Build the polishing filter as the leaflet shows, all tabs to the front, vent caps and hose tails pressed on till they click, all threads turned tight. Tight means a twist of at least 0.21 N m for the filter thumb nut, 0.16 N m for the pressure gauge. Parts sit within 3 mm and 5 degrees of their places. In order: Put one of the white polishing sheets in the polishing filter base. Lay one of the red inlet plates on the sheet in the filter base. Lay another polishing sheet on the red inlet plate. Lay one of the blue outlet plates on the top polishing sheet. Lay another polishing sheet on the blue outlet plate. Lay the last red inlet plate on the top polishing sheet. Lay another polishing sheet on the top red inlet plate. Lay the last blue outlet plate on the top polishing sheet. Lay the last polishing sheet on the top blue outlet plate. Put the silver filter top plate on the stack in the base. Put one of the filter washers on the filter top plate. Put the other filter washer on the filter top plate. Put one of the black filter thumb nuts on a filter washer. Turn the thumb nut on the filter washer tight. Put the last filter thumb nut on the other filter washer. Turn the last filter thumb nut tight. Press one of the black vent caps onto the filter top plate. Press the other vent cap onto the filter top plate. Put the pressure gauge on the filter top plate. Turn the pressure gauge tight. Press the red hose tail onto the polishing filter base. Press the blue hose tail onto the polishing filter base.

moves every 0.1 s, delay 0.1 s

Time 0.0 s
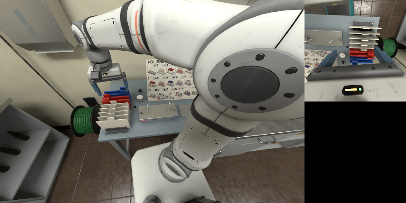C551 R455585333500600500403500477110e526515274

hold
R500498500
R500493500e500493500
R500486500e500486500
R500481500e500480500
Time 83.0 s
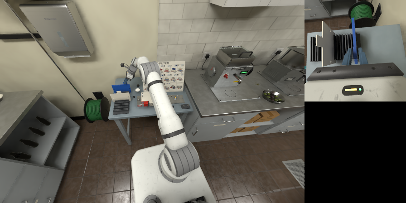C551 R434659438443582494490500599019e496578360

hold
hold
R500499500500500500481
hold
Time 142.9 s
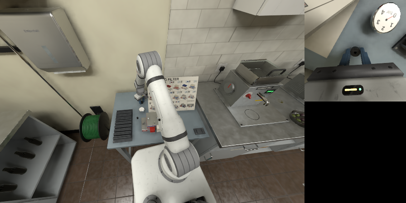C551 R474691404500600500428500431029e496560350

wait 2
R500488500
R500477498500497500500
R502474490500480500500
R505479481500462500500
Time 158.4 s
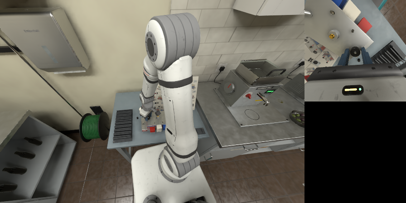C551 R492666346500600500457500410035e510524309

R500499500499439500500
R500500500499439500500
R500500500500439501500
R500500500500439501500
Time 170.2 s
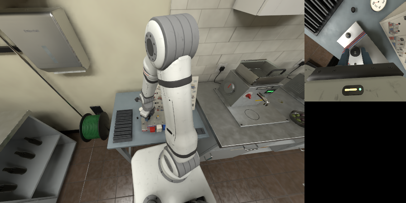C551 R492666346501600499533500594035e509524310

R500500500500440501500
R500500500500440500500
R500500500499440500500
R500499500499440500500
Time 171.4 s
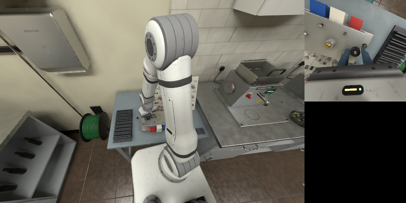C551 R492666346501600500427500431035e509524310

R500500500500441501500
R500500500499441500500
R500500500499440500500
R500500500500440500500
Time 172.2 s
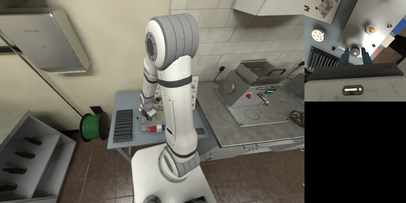C551 R492666346500600500581500442035e509524310

R500499499499440500500
R500499500500453500465
R500500501500477501500
hold
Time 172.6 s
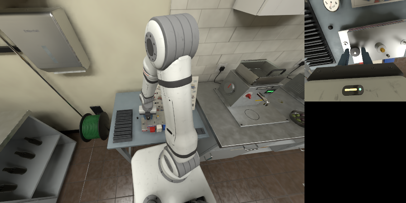C551 R492666346501600500600499509034e509524310

R500500500500500500500
R500500500500513500500
R500500500500536500500
R500500500500552499500
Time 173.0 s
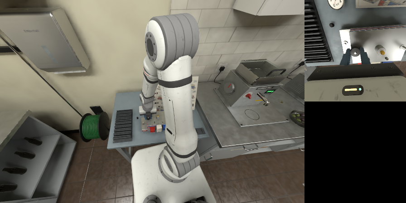C551 R492666346500600500600500500027e509524310

R500500500500557499500
R500500500500557499500
R500500500500557499500
R500500500500558499500
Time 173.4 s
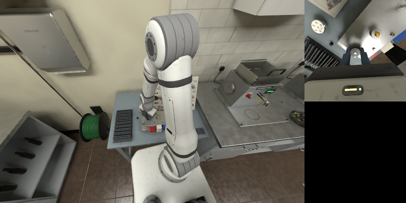C551 R492666346499600500568500426027e509524310

R500500500500558499500
R500500500500558499500
R500500500500558499500
R500500500500558499500
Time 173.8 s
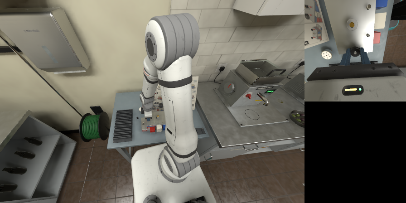C551 R492666346500600501489501401027e509524310

R500500500500558500500
R500500500500558500500
R500500500500558500500
R500500500500559500500
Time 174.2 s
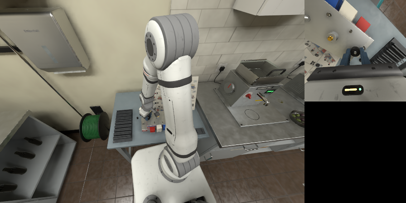C551 R492666346500600500419500442027e509524310

R501500500500559500500
R501500500500546500500
R500500500500524499500
hold
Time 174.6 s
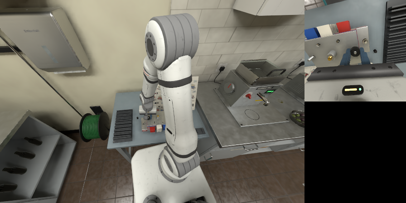C551 R492666346500600500400500509027e509524310

hold
hold
R501500500500519500500
R500500500500537500500
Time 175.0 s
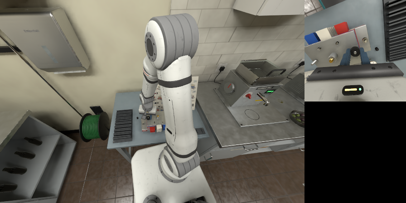C551 R492666346500600500401500511027e509524310

R500500500500544499500
R500500500500545499500
R500500500500545499500
R500500500500542499500
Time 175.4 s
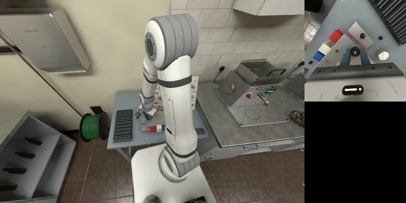C551 R492666346500600500427500569027e509524310

R500500500500528500500
hold
hold
R500500500500524499500
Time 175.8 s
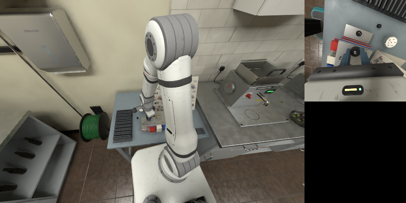C551 R492666346500600500451500587027e509524310

R500500500500541499500
R500500500500533500500
hold
hold
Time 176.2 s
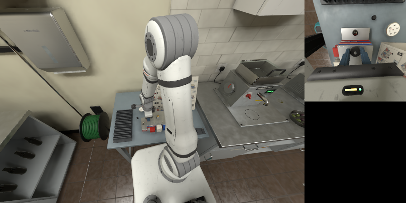C551 R492666346500600499486501599029e509524310

hold
R501500500500501500510
R501500500500501500509
hold
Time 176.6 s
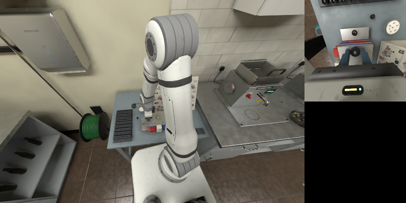C551 R492667346500600499489501599039e509524310

hold
hold
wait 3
R500485500
R502470503500500500503
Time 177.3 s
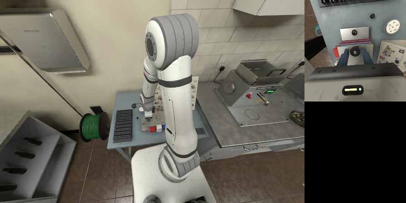C551 R492664346500600499489501599038e511523308

R512464519500501500500
R524466538500502500500
R530467550500503500500
R532466550
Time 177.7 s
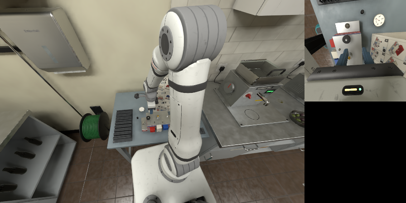C551 R499651357499600500491500600041e517520302

R533466548500502499500
R533466548500502499500
R533467549500503500500
R532467548500503500500
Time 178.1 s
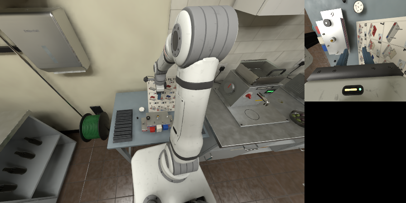C551 R515634380499600499495501600041e524521306

R532466548501503499500
R531468547501504499500
R525477539
R517487528500502500500
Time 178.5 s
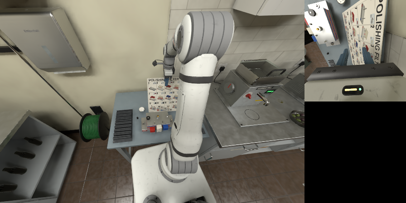C551 R526622397500600500500500600041e527523313

R508495514
R503499504
hold
hold
